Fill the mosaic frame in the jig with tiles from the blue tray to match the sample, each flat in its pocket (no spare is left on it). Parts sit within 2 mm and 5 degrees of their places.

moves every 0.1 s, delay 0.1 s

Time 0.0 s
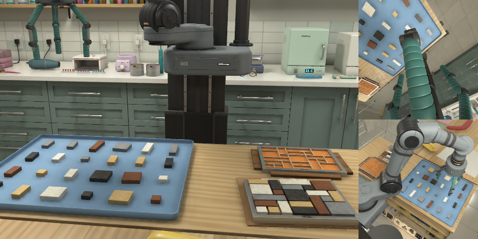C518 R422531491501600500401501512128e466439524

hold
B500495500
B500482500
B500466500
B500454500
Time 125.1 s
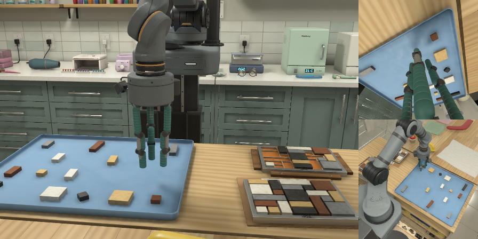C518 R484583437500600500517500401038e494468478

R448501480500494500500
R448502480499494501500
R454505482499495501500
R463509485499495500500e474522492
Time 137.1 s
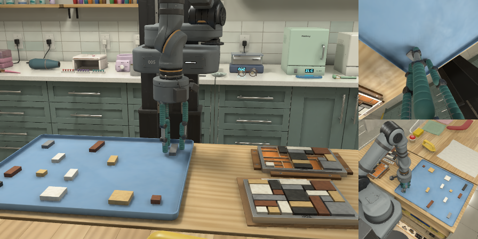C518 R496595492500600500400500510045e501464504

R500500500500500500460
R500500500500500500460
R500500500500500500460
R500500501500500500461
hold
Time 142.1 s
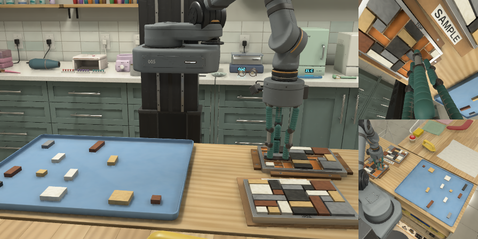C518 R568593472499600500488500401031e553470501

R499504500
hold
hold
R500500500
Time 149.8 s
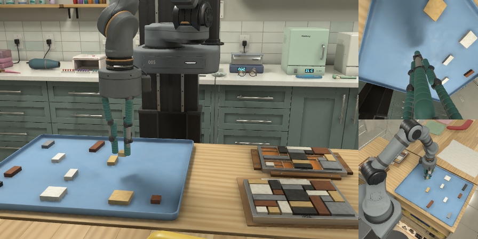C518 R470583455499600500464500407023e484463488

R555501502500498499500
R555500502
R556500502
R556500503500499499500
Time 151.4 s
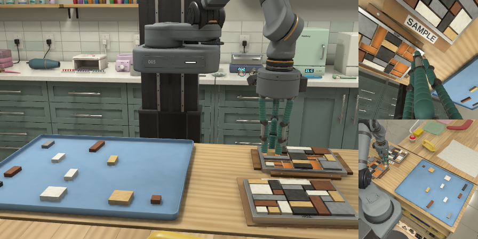C518 R563585461499600500472500404023e546467497

R511512500
R504510500500499499500
R500506499
R499504500
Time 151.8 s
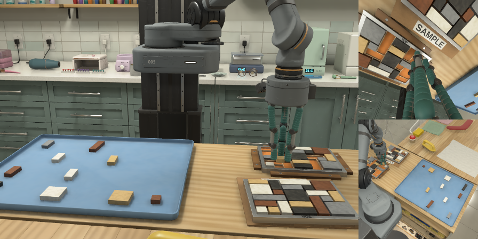C518 R567590461500600500473500404023e550472496

R499502500
hold
hold
R500502500
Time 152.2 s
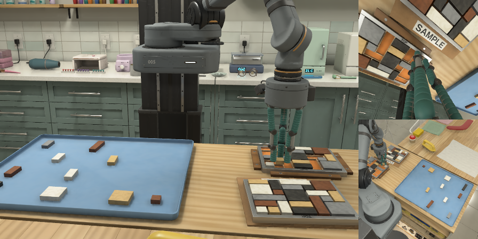C518 R567590461500600500473500404023e550472496

R500505500
R501506500
R500505500
R500505500
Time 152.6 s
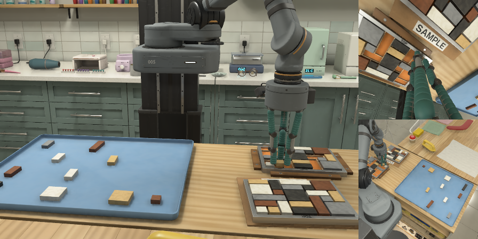C518 R567592461500600500473500404023e550474495

R500504500
hold
hold
R500501500500500500510
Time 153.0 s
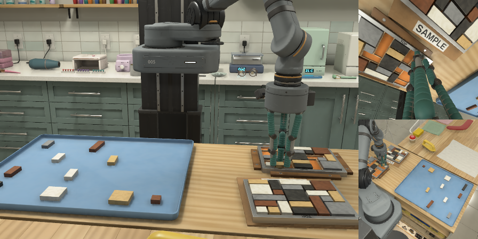C518 R567593461500600500472500404023e551475495

R500501500500500500506
hold
hold
R499497500
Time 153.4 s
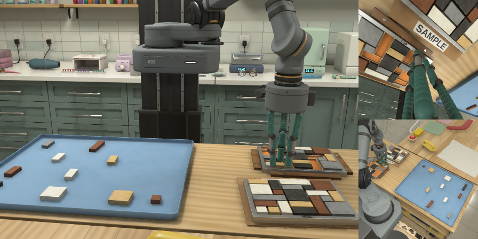C518 R567593461500600500473500404029e551475495

R499489500
R493481496
R482477491e486488503
R469481484500501500508e478488497
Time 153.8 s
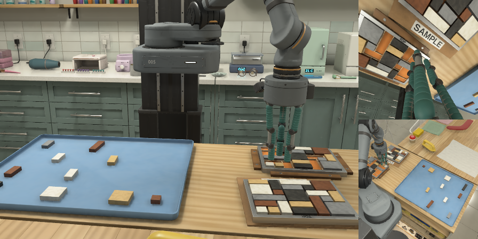C518 R563586459500600500472500404030e547470496

R460488479e473492488
R453495475500501500500
R451498474
R451500475500502501500
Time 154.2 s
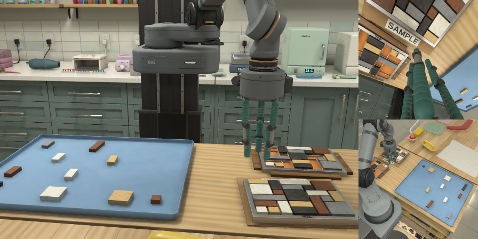C518 R544583449500600500471500404038e534468490

R452500476
R453500476500501500500
R452500475500501500500
R452500475
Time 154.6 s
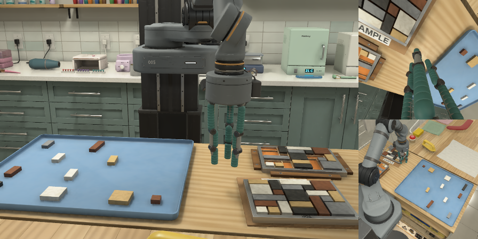C518 R524583438500600500469500405038e520469481

R452500475500501500500
R453500475500502500500
R452501475
R455504477e471517487
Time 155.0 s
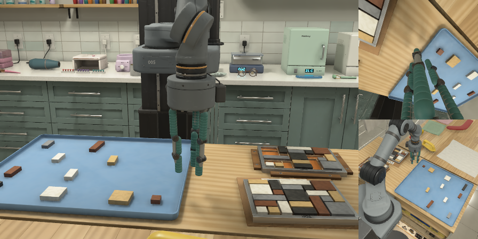C518 R503583427500600500467501405038e506474473

R461508481499501500500e474517488
R472511486499502501500e481515489
R483514490e489514492
R492513494
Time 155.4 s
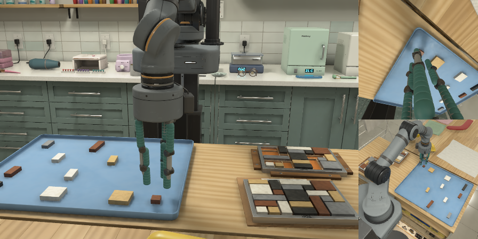C518 R491587420500600501466500406038e498480469

R497509498
hold
R500501500
R500500500
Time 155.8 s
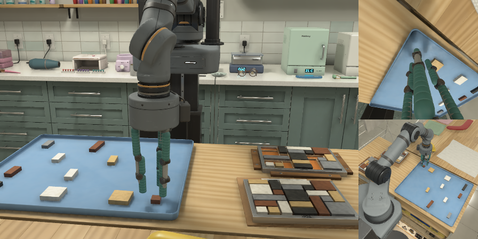C518 R489590419500600500466500406038e496483468

hold
hold
R500504500
R500509501
R500511500
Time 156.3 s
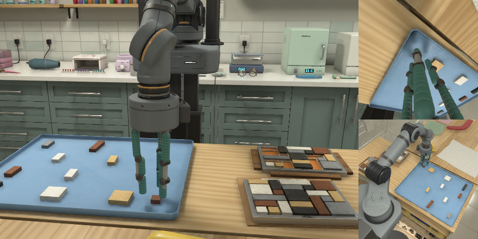C518 R489591420500600500466500406038e496483468

R500510500
R500507500
R500504500
R500502500
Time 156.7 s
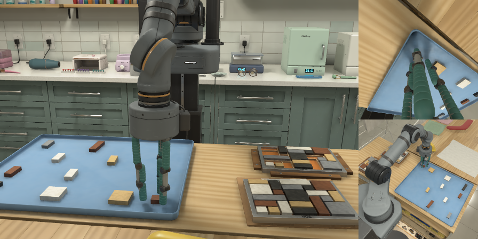C518 R489595420499600500466500406038e496486467

hold
R500500500500500500462
hold
hold
hold
